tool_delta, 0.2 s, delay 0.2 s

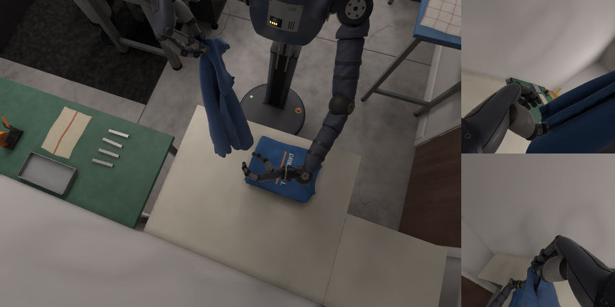R -95 474 365, 66 71 -26, -38 1 -93, 0, tips 13 41 124, 21 51 126, 1 51 126, -12 47 122, -27 49 109. L 0 1029 249, -71 0 71, 71 0 71, 40, tips 15 -19 124, 21 -74 125, 4 -74 125, -13 -75 122, -28 -77 109. Base. Camera 2196, -7 96 26, 100 8 0

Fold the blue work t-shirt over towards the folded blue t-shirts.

R501500500500500500501t507536480i498478489m504488493r500501500l500500500 L500503520504500500501t500500500i500500500m500500500r500500500l500500500 B500500500
